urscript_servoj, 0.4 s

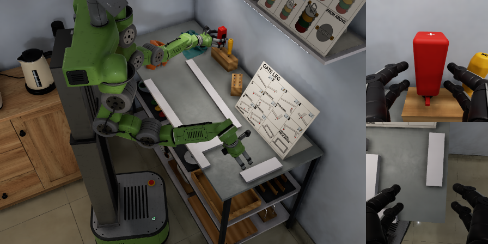R joints 14 -24 83 48 49 -110 89, 554 -251 160, 34 16 -93, 43 -90 0, 89, tips 19 -53 147, 18 52 147, -18 53 147, -18 -53 146. L joints 47 14 39 27 86 -27 13, 640 654 156, 89 38 -24, 39 -92 0, 67, tips 18 42 147, 18 -40 146, -18 -40 146, -18 40 147. Torso joints 737. Base. Camera 205 -1225 1463, 7 68 -73, 99 -11 -1
servoj([0.2425, -0.4121, 1.4530, 0.8400, 0.8617, -1.9176, 1.5466]) # right
rq_move(74) # right
set_thumb([0.019, -0.053, 0.147]) # right
set_index([0.018, 0.052, 0.147]) # right
set_middle([-0.018, 0.053, 0.147]) # right
set_ring([-0.018, -0.053, 0.146]) # right
servoj([0.8225, 0.2463, 0.6752, 0.4710, 1.5048, -0.4765, 0.2190]) # left
rq_move(120) # left
set_thumb([0.018, 0.042, 0.147]) # left
set_index([0.018, -0.040, 0.146]) # left
set_middle([-0.018, -0.040, 0.146]) # left
set_ring([-0.018, 0.040, 0.147]) # left
set_torso([0.737])
set_base([0.000, 0.000, 0.0000])

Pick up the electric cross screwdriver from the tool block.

set_index([0.018, 0.053, 0.147]) # right
servoj([0.8187, 0.2779, 0.6470, 0.4611, 1.5100, -0.4692, 0.2091]) # left
rq_move(117) # left
set_thumb([0.018, 0.042, 0.146]) # left
set_index([0.018, -0.042, 0.146]) # left
set_middle([-0.018, -0.042, 0.146]) # left
set_ring([-0.018, 0.043, 0.147]) # left
set_base([0.000, 0.000, 0.0002])
